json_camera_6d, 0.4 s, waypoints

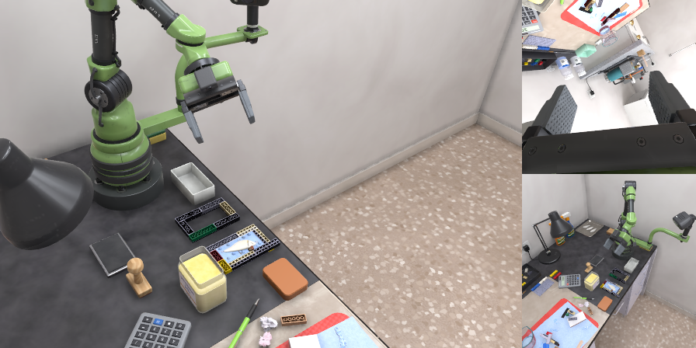R -66 -88 863, 36 91 -20, 93 -36 3, 89. Camera 807, 2 -77 -63
{"arm": {"position": [-0.066, -0.088, 0.863], "rotation": [0.048, 0.198, 0.979, 0.931, -0.363, 0.028], "gripper": 0.089}}

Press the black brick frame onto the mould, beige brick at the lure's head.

{"arm": {"position": [-0.109, -0.033, 0.925], "rotation": [0.490, -0.146, 0.860, 0.869, 0.000, -0.495], "gripper": 0.089}}
